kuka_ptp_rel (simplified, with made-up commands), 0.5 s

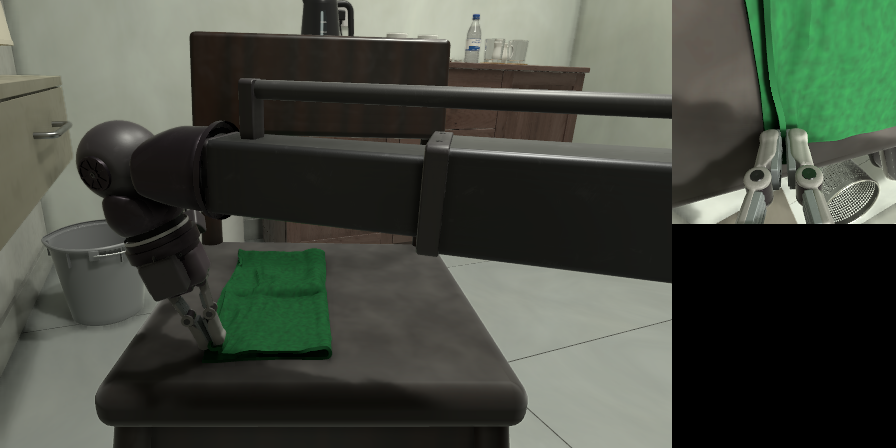R joints -47 152 152 -7 -109 68, 559 512 488, -13 -32 -94, -35 -87 34, 2. Torso joints 172. Camera 135 590 755, 84 -44 -32, -46 -89 3

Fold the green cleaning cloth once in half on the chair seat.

PTP_REL {A1 0.03, A2 0.1, A3 0.1, A4 0.10, A5 -0.01, A6 -0.02}
GRIP(30.2)
